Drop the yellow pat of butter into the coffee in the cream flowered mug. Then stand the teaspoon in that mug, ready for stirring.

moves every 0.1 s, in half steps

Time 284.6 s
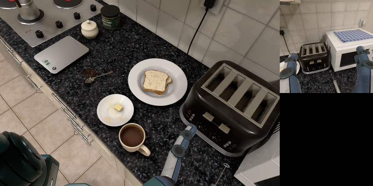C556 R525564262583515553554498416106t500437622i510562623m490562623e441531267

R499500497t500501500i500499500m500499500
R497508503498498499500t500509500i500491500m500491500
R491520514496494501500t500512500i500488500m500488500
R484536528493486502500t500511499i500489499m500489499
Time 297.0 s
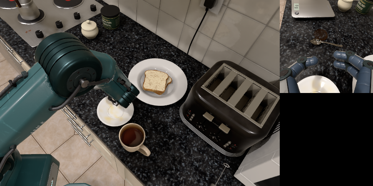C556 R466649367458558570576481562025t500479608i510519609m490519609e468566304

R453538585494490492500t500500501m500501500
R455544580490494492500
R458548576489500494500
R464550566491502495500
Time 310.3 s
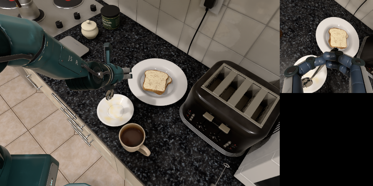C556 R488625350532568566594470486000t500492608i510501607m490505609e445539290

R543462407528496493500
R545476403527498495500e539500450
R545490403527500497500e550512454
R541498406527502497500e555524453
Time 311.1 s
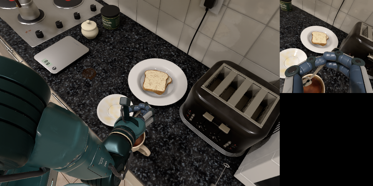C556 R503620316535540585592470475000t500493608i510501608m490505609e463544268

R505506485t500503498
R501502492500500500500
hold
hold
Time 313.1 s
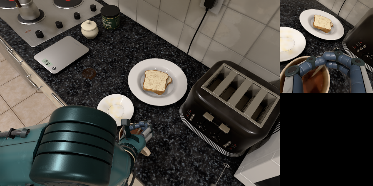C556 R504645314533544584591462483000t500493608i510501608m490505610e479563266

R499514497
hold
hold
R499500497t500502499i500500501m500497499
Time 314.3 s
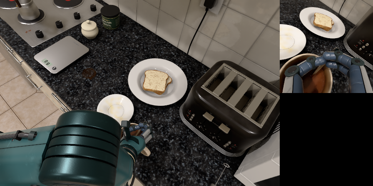C556 R504647314533544583591462483000t500493608i510501608m490504610e481565266

Rt500496500i500509501m500505499
Rt500492500i500512501m500509499
Rt500492500i500512502m500510500
Rt500495500i500510501m500508500
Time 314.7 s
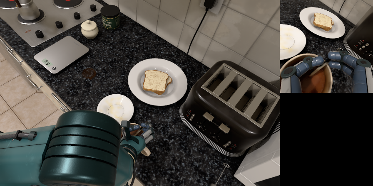C556 R504647314533544583591462483010t500487608i510511608m490512609e481565266

Ri500504501
hold
R497496497t500496500i500503500m500504499
R494488487t500491500i500508500m500508500
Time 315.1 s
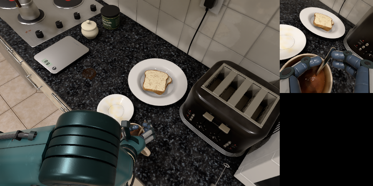C556 R504647314533544583591462483018t500484608i510515609m490517609e480564266

R490476475t500492500m500506500
R484460461e468462472
R481446451m500501500
R477436445e451442466
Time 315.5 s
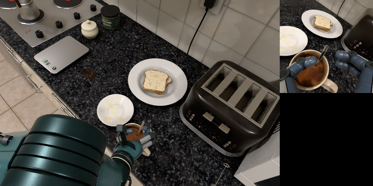C556 R501638306534544583591462483032t500476608i510522609m490523609e475557260

R479434446e442442471
R482442455e447452481
R485452463e455466488
R490466473e463476496
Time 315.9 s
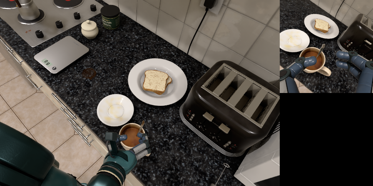C556 R497626297534544583591462483032t500476608i510523609m490523609e463546255

R493478483e470488500
R497488490e485494501
hold
R501500496
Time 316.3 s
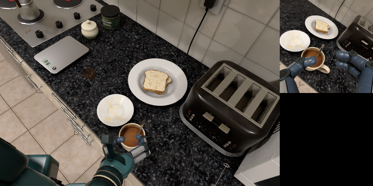C556 R496623295534544583591462483032t500476608i510523609m490523609e459544255

hold
hold
hold
hold
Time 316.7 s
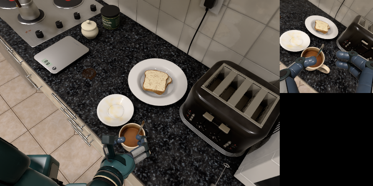C556 R496623294533544583591462483032t500476608i510523609m490523609e459544254

hold
hold
hold
hold
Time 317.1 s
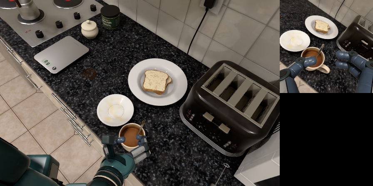C556 R496623294533544583591462483032t500476608i510523609m490523609e459544254

hold
hold
hold
hold
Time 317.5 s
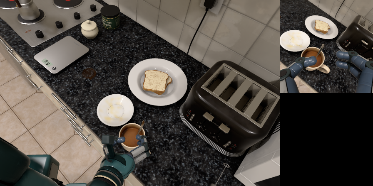C556 R496623294533544583591462483032t500476608i510523609m490523609e459544254

hold
hold
hold
hold
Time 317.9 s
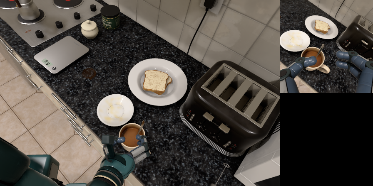C556 R496623294533544583591462483032t500476608i510523609m490523609e459544254

hold
hold
hold
hold
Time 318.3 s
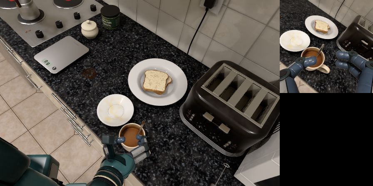C556 R496623294533544583591462483032t500476608i510523609m490523609e459544254

done
